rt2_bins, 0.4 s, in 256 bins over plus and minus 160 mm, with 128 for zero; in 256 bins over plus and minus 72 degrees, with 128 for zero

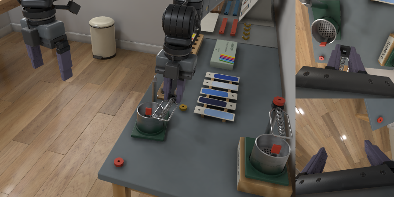R 505 19 245, 0 0 -100, 0 100 0, 94. L 326 273 154, 2 1 -100, -21 98 0, 23. Base. Camera 898 552 603, -68 -43 -59, -54 84 1

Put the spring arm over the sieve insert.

0 128 128 128 128 128 128 0 95 74 148 125 137 144 255 128 128 128
